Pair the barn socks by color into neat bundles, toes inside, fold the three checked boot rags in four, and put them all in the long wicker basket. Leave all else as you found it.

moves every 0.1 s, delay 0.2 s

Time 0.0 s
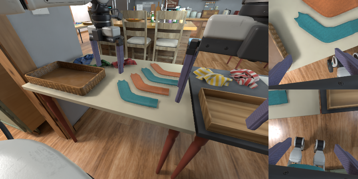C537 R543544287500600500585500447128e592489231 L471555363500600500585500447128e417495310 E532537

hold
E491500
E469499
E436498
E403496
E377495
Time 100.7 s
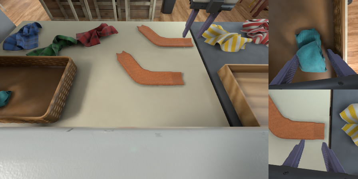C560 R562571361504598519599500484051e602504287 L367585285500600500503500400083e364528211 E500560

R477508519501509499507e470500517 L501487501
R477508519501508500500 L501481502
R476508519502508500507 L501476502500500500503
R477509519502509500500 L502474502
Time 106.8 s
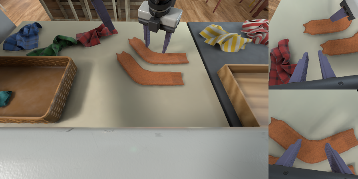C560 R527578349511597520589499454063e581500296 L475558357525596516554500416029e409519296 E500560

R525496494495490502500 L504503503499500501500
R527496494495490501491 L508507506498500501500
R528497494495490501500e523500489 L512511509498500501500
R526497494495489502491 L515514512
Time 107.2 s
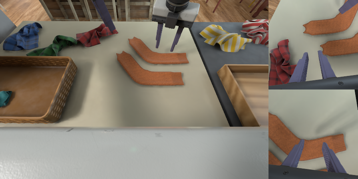C560 R537576347506599514595499469045e592502292 L477560358524596515554499416029e412519297 E500560

R524498494495489502500 L518515514499500501500
R522499494495490501500 L520517516499500501500
R519501495496493501500 L521518517499500501500
R516504496497495501496 L521518517499500501500
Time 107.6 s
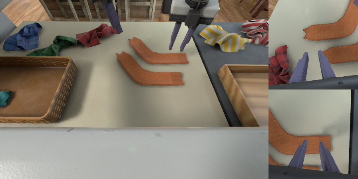C560 R548575344501600508599500485036e601503287 L484567364523597512554498416029e422521301 E500560

R514507496498496502500 L522518516499500501500
R513508496498496502500 L521517516499500501500
R512508496498495502500 L519515516499500501500
R510508497498495502496 L516514514499500501500
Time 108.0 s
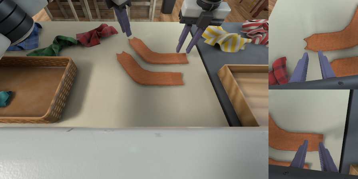C560 R554578343498600504600502492032e607506285 L494575371521597509554496416029e440523303 E500560

R508507498498496502500 L512510510
R506505498498496501500 L507505506500500500500e541494491
R504502499 Le527495493
R502501499
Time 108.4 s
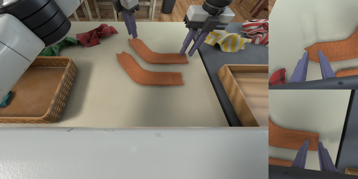C560 R558581341495600501600505499028e609509283 L499580376521598507554494416029e460521300 E500560

R500501500500500500500
hold
R500500500
R500501500 L500502502501499499500e483505506
R500503500 L500504502502499497500e460510509
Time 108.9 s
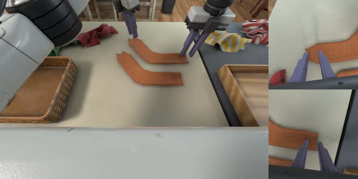C560 R559581341495600500600505499028e610509283 L499579376521598507554495416029e462521300 E500560

R499506501 L500506501503500496500
R499507501 L501508500503500496500
R500506501 L501507501502500495500
R500504501 L500505502502500495500
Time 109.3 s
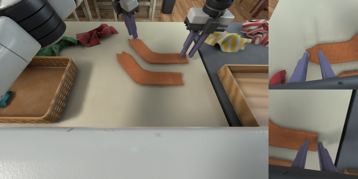C560 R558583342495600500600505500028e610510284 L499581377524596511554496416029e447525303 E500560

R500502500 L500503501
hold
L501500500500500499500
hold
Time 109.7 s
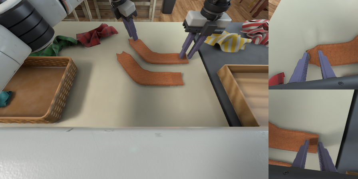C560 R558584342495600500600505499028e610510284 L499583377529595514554495416029e442528303 E500560

R500501500
R500503500 L500502500
R500505500 L500505500
R500506500 L500507500
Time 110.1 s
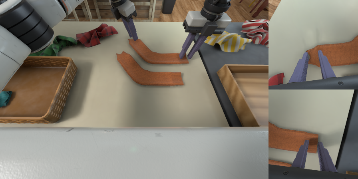C560 R558585342495600500600505499028e610511284 L500583377530594514554495416029e442528303 E500560

R500507500 L499507500
R500505500 L499505500
R500503500500500500494 L500502500500500500494
R498503500499500502500 L501502499499500500500
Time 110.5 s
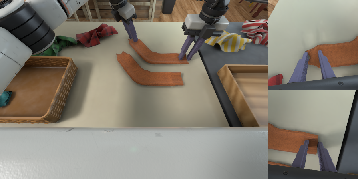C560 R558587342495600500600505499028e610512284 L500586377530594514554495416029e442529303 E500560

R496503500499500504490 L502502497498500499490
R496503500500500505500 L503502495497500498500
R496502500500500505493 L504502494496500498490
R496502500500500505500 L503502495496500498490
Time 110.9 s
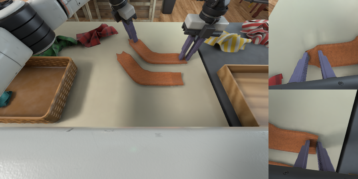C560 R557587342492600500600508499018e610513284 L500586377531594513554493416024e442530303 E500560

R497501500500500505495 L504502495495500498490
R496502500500500503494 L504502495496500498490
R496502500 L504502495498500499493
R495502500 L503502497500500500495
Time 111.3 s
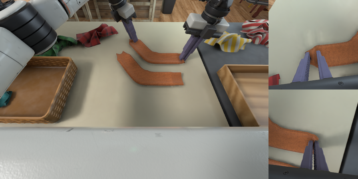C560 R556587342485599500599515499005e612514283 L501586375534594508554487417010e444529303 E500560

L502502498500500500495
R499502500500500501490
L500502500
hold
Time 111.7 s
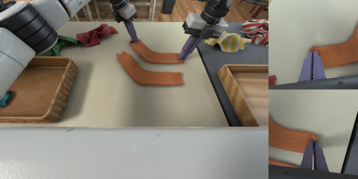C560 R555587342485599500599515499004e612514283 L502586374534594508554487417003e443530303 E500560

hold
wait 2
R499496499 L499497499
R499491498e499492499 L499491499
R499484498 L499484498
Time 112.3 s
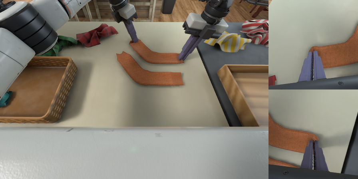C560 R555586342484599500599516499004e612514283 L502585374534594507554487417003e443530303 E500560

R499480497 L499480497
R499478496 L498478497
R498478496 L498477496
R498479496 L498479495
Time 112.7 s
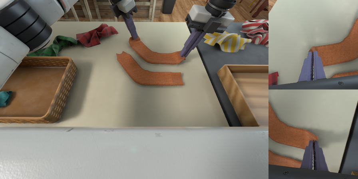C560 R554578340484599500599516499004e612510281 L501577372534594507554487417003e441526303 E500560

R497481495 L498482495
R496484491 L497485491
R494488486 L494487486e481495500
R492489482 L491488482e475496499
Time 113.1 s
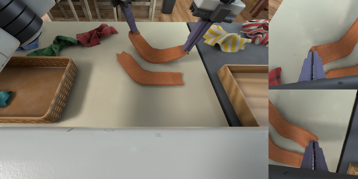C560 R553570338484599500599516499004e612507280 L500569370534594507554487417003e437523303 E500560

R491489479 L490489479e472499497
R490490477 L490491477e472499496
R489491476 L489492476
R489493476 L489493475
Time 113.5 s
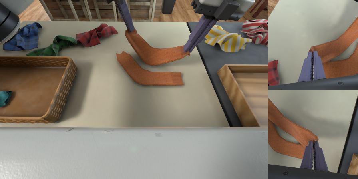C560 R549565329484599501599516499004e614504277 L496564361534594508554487417003e425522301 E500560

R490496476e502494494 L489496476
R489500476 L490500476
R489503476 L490503475
R489506476 L489506476
